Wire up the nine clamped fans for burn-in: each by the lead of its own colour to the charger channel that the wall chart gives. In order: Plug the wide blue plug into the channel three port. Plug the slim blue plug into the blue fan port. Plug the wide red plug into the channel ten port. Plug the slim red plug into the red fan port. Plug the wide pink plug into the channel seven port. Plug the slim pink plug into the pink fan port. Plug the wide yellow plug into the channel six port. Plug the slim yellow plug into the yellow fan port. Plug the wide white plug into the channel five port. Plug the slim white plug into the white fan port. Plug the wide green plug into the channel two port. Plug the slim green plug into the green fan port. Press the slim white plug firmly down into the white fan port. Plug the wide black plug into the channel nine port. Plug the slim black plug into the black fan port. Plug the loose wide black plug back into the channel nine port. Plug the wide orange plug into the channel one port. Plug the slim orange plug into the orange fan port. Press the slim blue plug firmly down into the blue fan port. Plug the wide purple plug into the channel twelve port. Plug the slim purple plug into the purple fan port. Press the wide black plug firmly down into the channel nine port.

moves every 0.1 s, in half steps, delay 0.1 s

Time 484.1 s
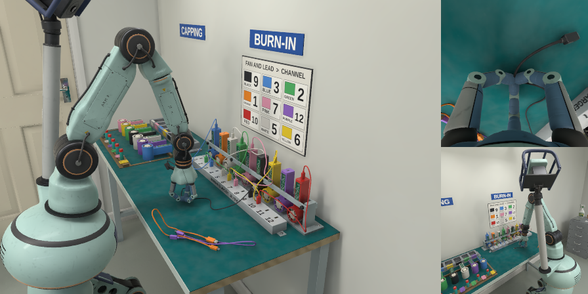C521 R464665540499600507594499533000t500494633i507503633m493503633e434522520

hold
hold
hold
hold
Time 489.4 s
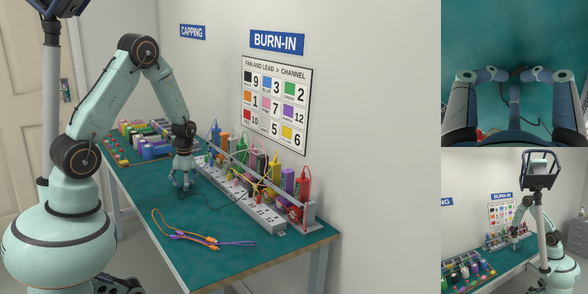C521 R461666566498600498595502470023t500481633i517510632m483510633e433528535

R491500511
R494500511
R495502510
R495502507
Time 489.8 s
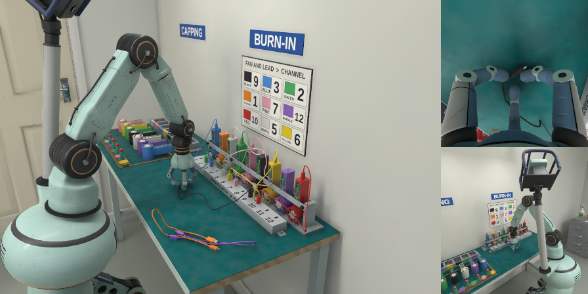C521 R459666569498600498595502470023t500481633i517510632m483510633e432528536

R498500504
hold
hold
hold
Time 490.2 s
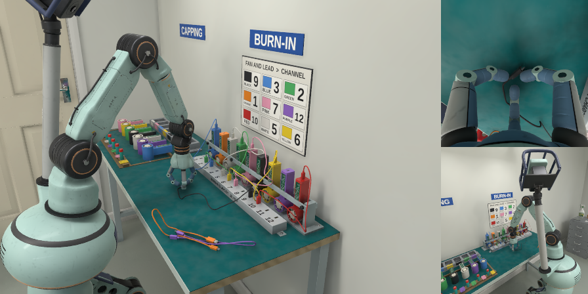C521 R458666570498600498595502470023t500481633i517510632m483510633e432528537

hold
R500492500
R501484501
R510476505
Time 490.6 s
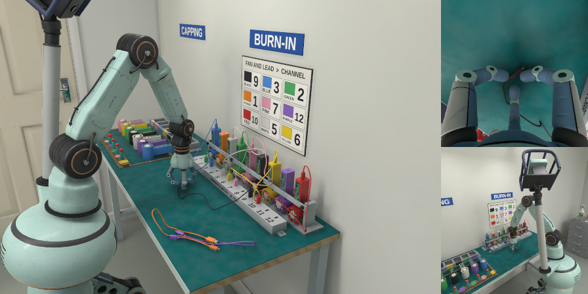C521 R459665570498600498595502470023t500481633i517510632m483510633e432528536

R518470508
R514472506
R506478503
R500488500
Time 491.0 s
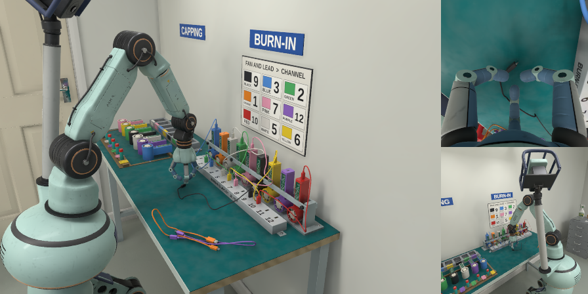C521 R461659571498600498595502470023t500481633i517510632m483510633e430526534

R499496501
hold
hold
R505500490
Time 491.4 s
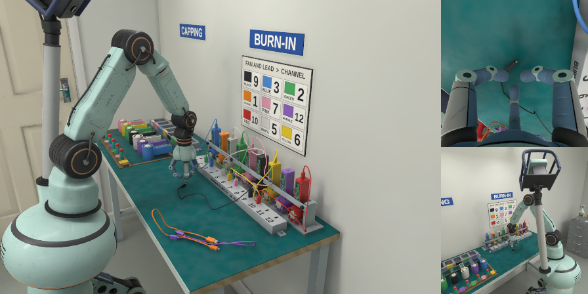C521 R461658571498600498595502470023t500481633i517510632m483510633e429525533

R508500479
R510500475
R509500478
R506500486
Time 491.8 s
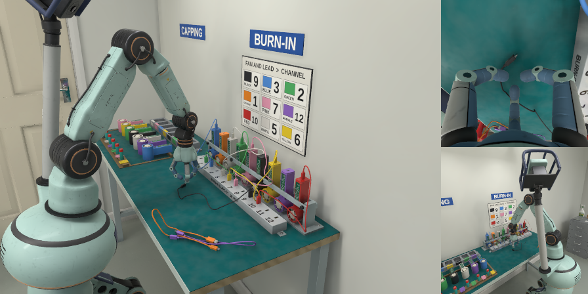C521 R462658568498600498595502470023t500481633i517510632m483510633e430525532

hold
hold
hold
R494506503500492500500
R487512507500482500500
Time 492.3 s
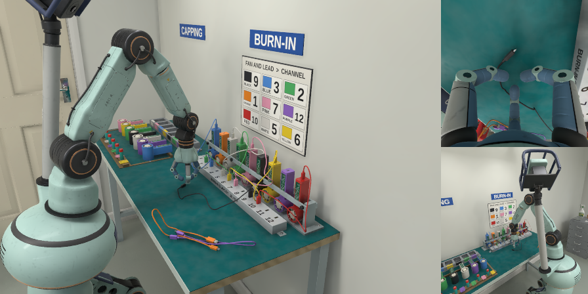C521 R463658566498600498595502470023t500481633i517510632m483510633e430524531

R483516511500474500500
R481516512500472500500
R480516510500480500500
R481516509500488500500
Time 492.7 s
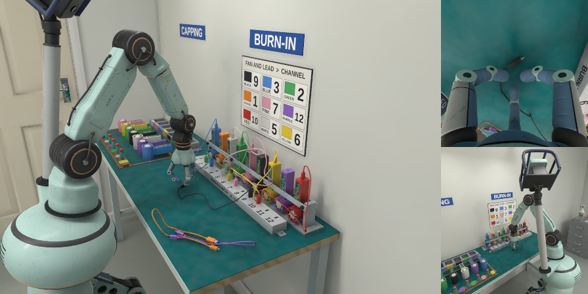C521 R460661568498600497599502486023t500481633i517510632m483510633e430526533

R488514505
R496514501
R500510500
R500506500
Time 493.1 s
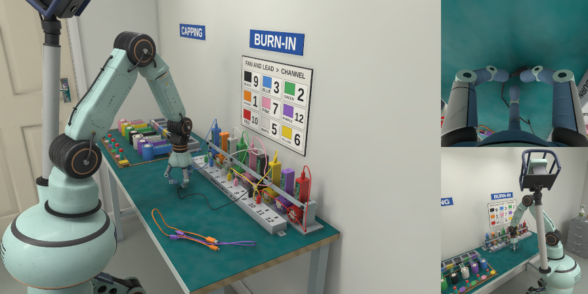C521 R457664569498600497600501492023t500481633i517510632m483510633e431527536

hold
hold
R500500500
hold
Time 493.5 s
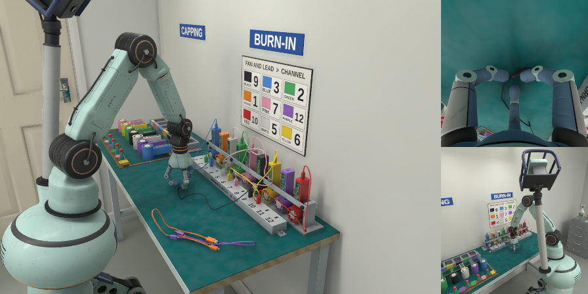C521 R457665569498600497600502492023t500481633i517510632m483510633e431527536

hold
R500502500
hold
hold
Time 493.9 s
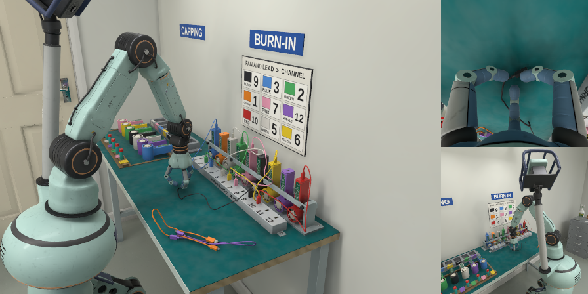C521 R457665569498600497600502492023t500481633i517510632m483510633e431528536

R499502501i501500501
R494500503
R493500504
R491500505
R493502507
